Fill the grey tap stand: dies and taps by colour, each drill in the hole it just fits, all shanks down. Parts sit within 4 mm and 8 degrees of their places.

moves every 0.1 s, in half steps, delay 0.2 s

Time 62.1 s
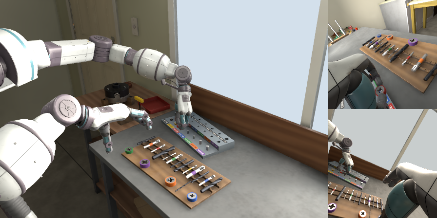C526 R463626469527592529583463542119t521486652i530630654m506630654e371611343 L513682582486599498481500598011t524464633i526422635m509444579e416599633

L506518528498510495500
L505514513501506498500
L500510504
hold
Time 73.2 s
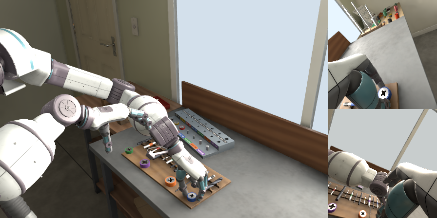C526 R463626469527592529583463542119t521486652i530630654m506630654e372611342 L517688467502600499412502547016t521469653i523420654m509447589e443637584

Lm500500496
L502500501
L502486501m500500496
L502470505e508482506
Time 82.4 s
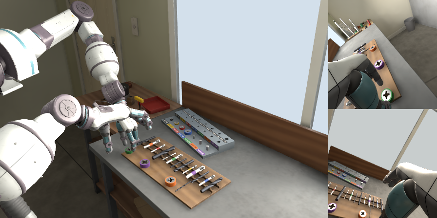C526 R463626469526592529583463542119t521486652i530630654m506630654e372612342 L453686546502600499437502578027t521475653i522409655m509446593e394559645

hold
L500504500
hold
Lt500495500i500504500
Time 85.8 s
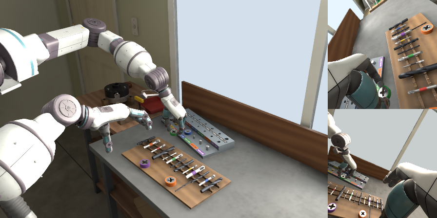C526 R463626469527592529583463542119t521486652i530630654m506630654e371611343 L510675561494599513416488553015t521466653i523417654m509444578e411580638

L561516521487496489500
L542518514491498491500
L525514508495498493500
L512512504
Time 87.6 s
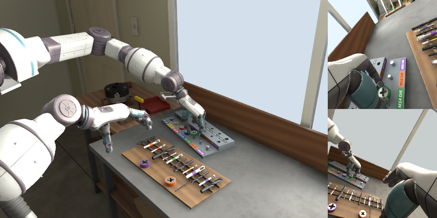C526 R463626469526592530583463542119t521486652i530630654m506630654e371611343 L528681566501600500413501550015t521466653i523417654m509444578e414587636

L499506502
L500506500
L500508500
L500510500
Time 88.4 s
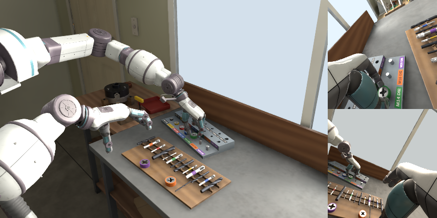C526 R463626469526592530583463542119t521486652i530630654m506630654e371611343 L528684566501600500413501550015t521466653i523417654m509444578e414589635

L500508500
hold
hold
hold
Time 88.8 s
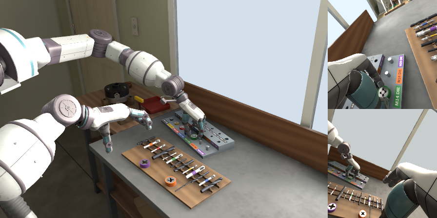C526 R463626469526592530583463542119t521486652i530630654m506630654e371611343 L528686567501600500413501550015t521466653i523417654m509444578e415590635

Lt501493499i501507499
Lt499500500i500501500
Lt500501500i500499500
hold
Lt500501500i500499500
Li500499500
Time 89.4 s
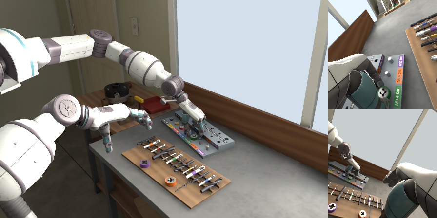C526 R463626469526592530583463542119t521486652i530630654m506630654e371611343 L528686567501600500413501550019t521469654i523415655m509444578e415590635

Lt500503500i499497500
hold
Lt501503500i500498500m500501502
Lt500502500m500501507
Lm500502509
Lm500501509
L501488498m499500507
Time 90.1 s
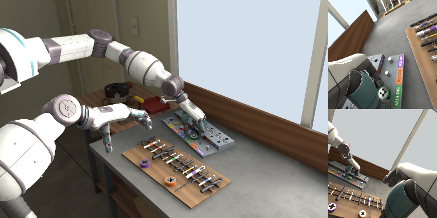C526 R463626469526592530583463542119t521486652i530630654m506630654e371611343 L528686567501600500413501550023t521472653i522412655m509445583e415590635

L499466497i500499500m499499505
L495450484500498500500t500503500i499497500m500500503
L486448462500494500500t500506500i499494500m500500502
L475456429500490500500
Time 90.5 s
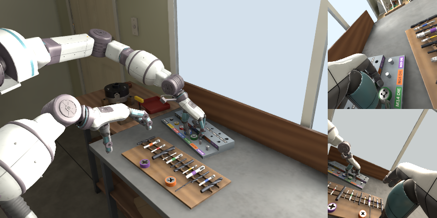C526 R463626469526592530583463542119t521486652i530630654m506630654e371611343 L528680565501600500413501549024t521472653i522411655m508446592e414587636

L464466402500484500500
L456478382500482500500
L453486374501480498500e527544478
L452490371501480498500e537556467
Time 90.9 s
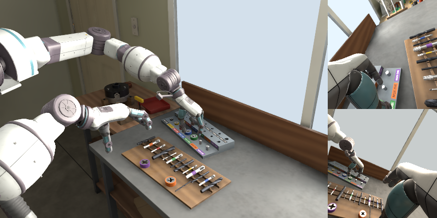C526 R463626469526592529583463542119t521486652i530630654m506630654e371611343 L522674550501600500409501542031t521478653i522406655m508446593e415589635

L451492369500480500500e544568457
L451494369500480500500
L451498369500480500500
L452498371500480500500
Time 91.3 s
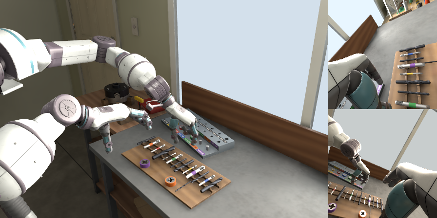C526 R463626469526592529583463542119t521486652i530630654m506630654e372612343 L512671524502600500404502529032t521478653i522406655m508446593e424603626

L454504377500482500500e552588414
L458516392501484498500e544578415
L467524414501488498500
L477536444500492500500
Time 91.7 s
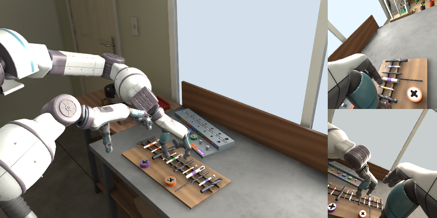C526 R463626469526592529583463542119t521486652i530630654m506630654e372611343 L502672499502600499401502515032t521478653i522406655m508446593e434621610

L488540474500494500500
L496534494
L500518500
L500504500
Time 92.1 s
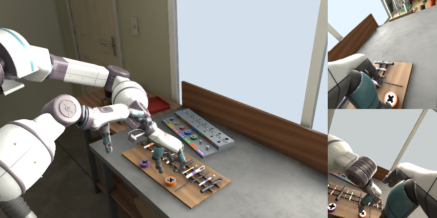C526 R463626469526592529583463542119t521486652i530630654m506630654e371611343 L498679489503600500400503509032t521478653i522406655m508446593e436629602

hold
hold
L500512500
L500524500
L500534500
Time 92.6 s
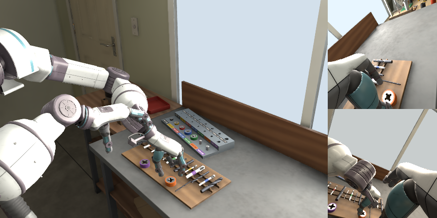C526 R463626469526592530583463542119t521486652i530630654m506630654e371611343 L499680489503600500400503509032t521478653i522406655m508446593e435629602

L500532500
L500526500
L502518501
L502510501
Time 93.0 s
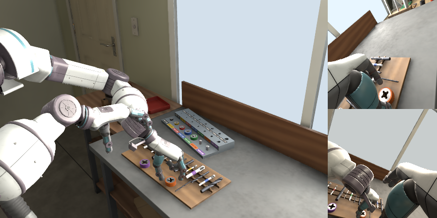C526 R463626469526592530583463542119t521486652i530630654m506630654e371611342 L498686489502600500400502509032t521478653i522406655m508446593e434632602

hold
hold
Lt500494500i500504500
Lt500493500i500505500
Lt500493500
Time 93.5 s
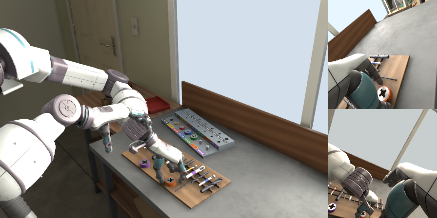C526 R463626469527592530583463542119t521486652i530630654m506630654e371611343 L499688489502600500400502509032t521478653i522406655m508446593e434632602

Lt500493500i500505500
Lt500494499i500505500
Lt500494499i500505500
Lt500497499i500505500
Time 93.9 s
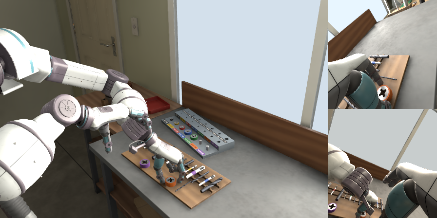C526 R463626469527592530583463542119t521486652i530630654m506630654e371611343 L498688489502600500400502509025t521474654i522411655m508446593e434632602

Lt500496499i500503499
Lt501488498i501510498m500500497
L500502500t502481496i503516496m500501496
Lt502479495i503517495
Lt502478495i503517496m500500496
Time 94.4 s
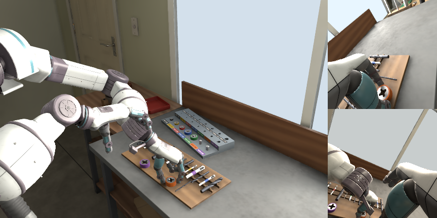C526 R463626469527592530583463542119t521486652i530630654m506630654e371611343 L498688489502600500400502509021t521472653i523416654m508446590e434632602

Lm500500496
Lt502480496i502517496m500500496
Lm500500496
L502494501
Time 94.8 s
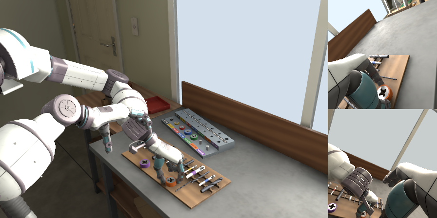C526 R463626469527592530583463542119t521486652i530630654m506630654e371611343 L498688489502600500400502509020t521471653i523416655m509446586e434632602

L502478501m500500496
L505464507501502498500e509476509
L512456521500504500500m500499497
L524456546502508501500
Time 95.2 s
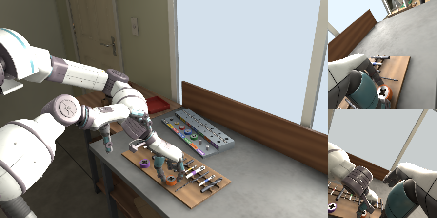C526 R463626469526592530583463542119t521486652i530630654m506630654e371611342 L499684489503600500401503510019t521470653i523415655m509446581e435630603

L540462571500514500500
L552472593500518500500m500499499
L559480605499520502500
L563486612499520502500
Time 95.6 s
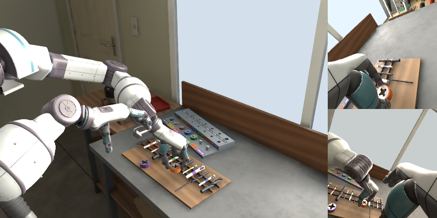C526 R463626469527592530583463542119t521486652i530630654m506630654e371611342 L506677502503600501402503518020t521470653i523415655m509445580e431619613

L564490614497522501500e463420562
L564492614498522499500e468422551
L563492612498522499500e471436541
L558498607500520500500
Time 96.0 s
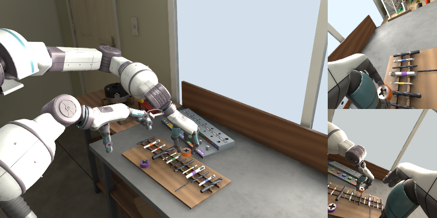C526 R463626469527592530583463542119t521486652i530630654m506630654e371611342 L519675525502600500406502533020t521470653i523415655m509445579e424603626

L555502601500518500500
L549506587500516500500
L540510569498512499500
L529514550500508500500
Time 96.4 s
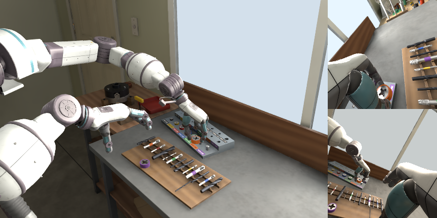C526 R463626469527592530583463542119t521486652i530630654m506630654e371611342 L530675545502600500411502546020t521470653i523415655m509445579e421596630

L521514535500506500500
L512512521
L504512509
L501508503
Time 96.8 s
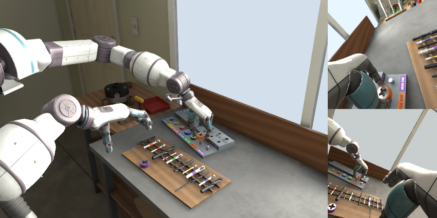C526 R463626469526592530583463542119t521486652i530630654m506630654e371611343 L535678553502600499413502550020t521470653i523415655m509445579e420596630

hold
hold
hold
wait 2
L500500500
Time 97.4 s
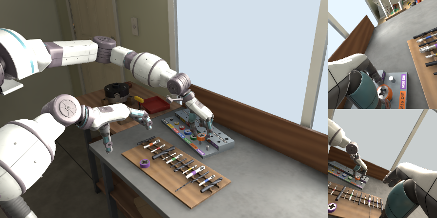C526 R463626469526592530583463542119t521486652i530630654m506630654e371611342 L535679554502600499413502550020t521470653i523415655m509445579e421597630

L497502501
L497504501
L496504503
L497504501
L497504501
L497504501
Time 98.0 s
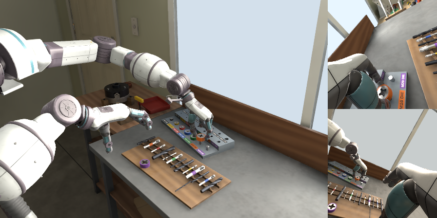C526 R463626469526592530583463542119t521486652i530630654m506630654e372611342 L535680554502600499413502550020t521470653i523415655m509445579e420597630

L497506501
L500506500
L500506500
L500506500
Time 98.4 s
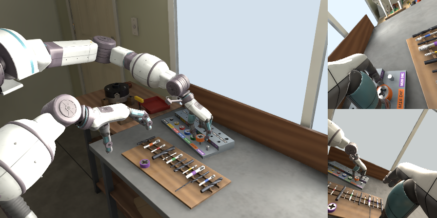C526 R463626469526592530583463542119t521486652i530630654m506630654e371611342 L534681554502600499413502550020t521470653i523415655m509445579e420597630

L500510500
L500510500
L500510500
L500510500
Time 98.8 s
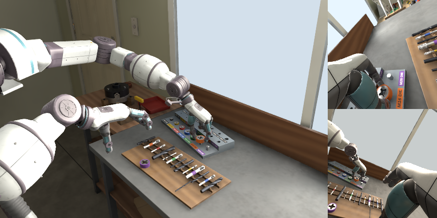C526 R463626469526592530583463542119t521486652i530630654m506630654e371611343 L534683554502600499413502550020t521470653i523415655m509445579e420598630

L500510500
L500510500
L500508500
L500508500
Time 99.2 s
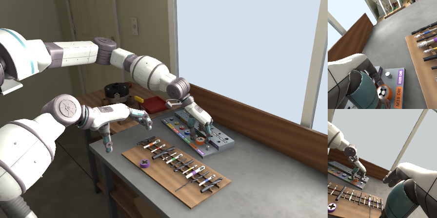C526 R463626469526592529583463542119t521486652i530630654m506630654e371611342 L534685554502600499413502550020t521470653i523415655m509445579e421599630

hold
hold
hold
Lt502485497i501514497
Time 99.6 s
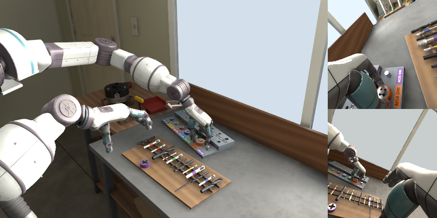C526 R463626469526592530583463542119t521486652i530630654m506630654e371611343 L534686554502600499413502550020t521470653i523415655m509445579e421599630

Lt501495499i501505499
Lt500501500i500499500
hold
Lt500501500i500499500
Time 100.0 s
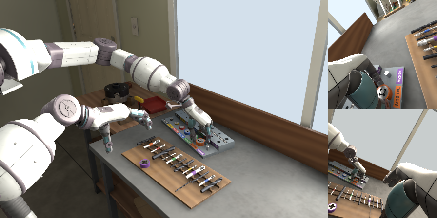C526 R463626469526592530583463542119t521486652i530630654m506630654e371611343 L534686554502600499413502550022t522472653i523414655m509445579e421599630

hold
Lt500503500i500497500
Lt500505500i499494500m500501504
Lm500501508
Lt500502500i499497500m500502509
L498496499t500499500m500500508
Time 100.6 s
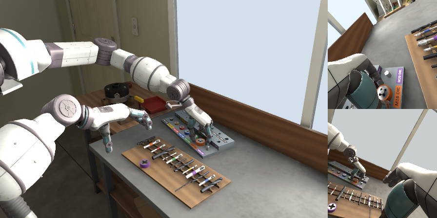C526 R463626469526592530583463542119t521486652i530630654m506630654e371611343 L534686554502600499413502550028t521476653i522409655m509445581e421599630

L496478498500502500500i500501500m500500506
L493456496t500500499i500499500m500500503
L475446488500504500500t500502500i500498500m500499503
L449452472500508500500
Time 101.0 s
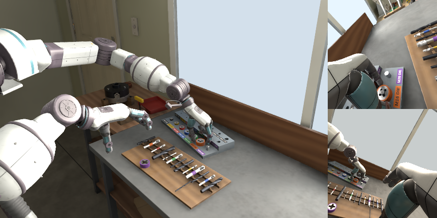C526 R463627469526592530583463542119t521486652i530630654m506630654e372611342 L534683554502600499414502550029t522476653i522408655m509446591e420597631

L419460456500514500500
L397470442500518500500
L383480435500520500500
L375488431499520502500
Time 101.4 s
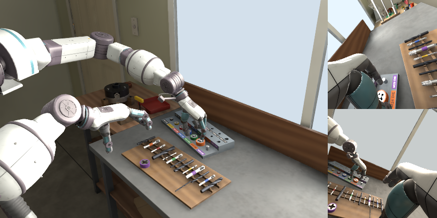C526 R463626469526592530583463542119t521486652i530630654m506630654e371611342 L522674547503600499417503556032t521478653i522406655m509445593e415588635

L374492431499522502500
L375496431499522502500
L377502432499522502500
L382508437499520502500
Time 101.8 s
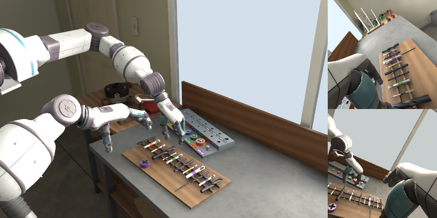C526 R463626469526592530583463542119t521486652i530630654m506630654e371611342 L497671533504600499426503568032t521478653i522406655m509445593e411580638

L401518447499516502500
L428528460499512502500
L460538478499508502500
L482542491
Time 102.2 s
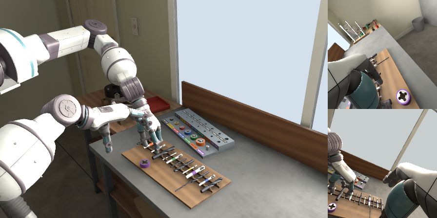C526 R463626469526592530583463542119t521486652i530630654m506630654e371611343 L475674521504600499435503576032t521478653i522406655m509445593e410580639

L495530497499502502500
hold
hold
hold
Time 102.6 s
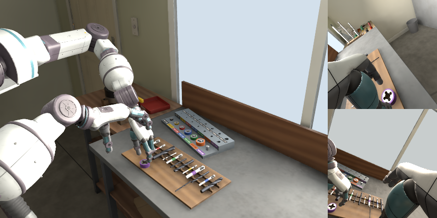C526 R463627469526592529583463542119t521486652i530630654m506630654e372611342 L471680519503600499438503578032t521478653i522406655m509445593e411584638

L504510500
L507522499
L505530498
L503530499
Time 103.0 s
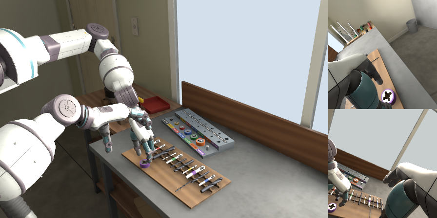C526 R463626469527592530583463542119t521486652i530630654m506630654e371611342 L472682519503600499438503578032t521478653i522406655m509445593e411585638

L500526500
L500518500502500501500
L498510499
hold
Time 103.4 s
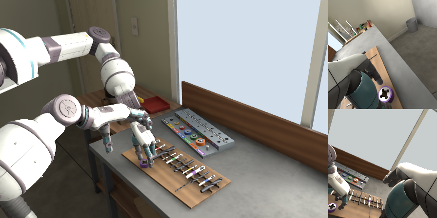C526 R463626469526592529583463542119t521486652i530630654m506630654e372611342 L472687519503600499438503578032t521478653i522406655m509445593e412589637

hold
Lt500497500i500503500
Lt500494500i501506500
hold
Lt500495500i501506500
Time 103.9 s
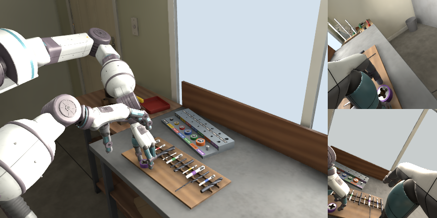C526 R463626469526592530583463542119t521486652i530630654m506630654e371611343 L472688519502600499438502578031t522477653i522407655m509445593e412589637

Lt499500500i500506500
Lt500501500i500506500
Li500506500
Lt501493499i501507499m500500499
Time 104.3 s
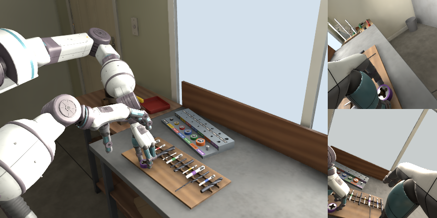C526 R463626469526592530583463542119t521486652i530630654m506630654e371611343 L472688519502600499438502578024t521473654i523414655m509445593e412589637

Lt501485497i502513496m500501496
Lt502478495i503518494
Lm500500496
Lm500500496
Lt501480496i502518495m500500496
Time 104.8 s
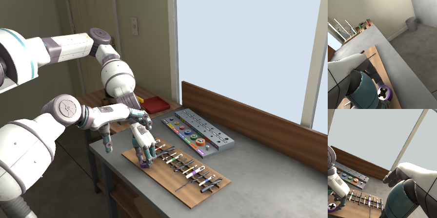C526 R463626469526592530583463542119t521486652i530630654m506630654e371611343 L472688519502600499438502578020t522472653i523417654m509446589e412589637

Lm500500496
hold
L502496501i503518495m500500496
L502482501
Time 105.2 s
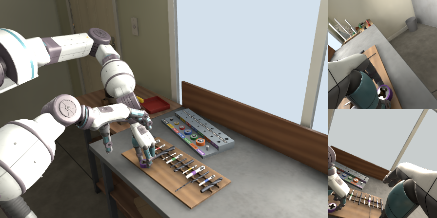C526 R463626469526592530583463542119t521486652i530630654m506630654e371611342 L472688519502600499438502578020t522472653i523417654m509446584e412589637

L506464501m500500496
L523454507500496500500
L548454515500492500500
L582462527500486500500m500499498
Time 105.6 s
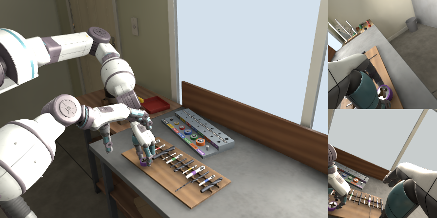C526 R463626469526592530583463542119t521486652i530630654m506630654e372611342 L473683519502600499438502578020t521472653i523417654m509446580e412586637

L610470535500480500500
L630480540500476500500e521522486
L635486543500474500500
L635490543500474500500
